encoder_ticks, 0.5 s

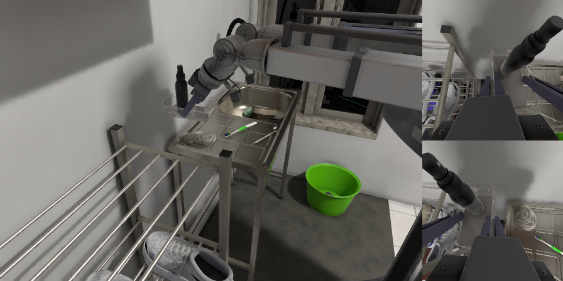R joints 37 46 32 14 -56 -6, 568 -499 1019, 57 -18 -81, -51 -84 -17, 7. L joints -46 140 141 -1 -54 19, 618 -424 1019, 41 -42 -81, -51 -84 18, 8. Torso joints 722. Camera 690 312 1387, -16 -83 -54, -98 20 -1
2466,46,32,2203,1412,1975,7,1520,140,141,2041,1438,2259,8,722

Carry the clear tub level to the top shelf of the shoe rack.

2297,45,31,2076,1437,2198,5,1638,127,128,2133,1428,2100,8,722
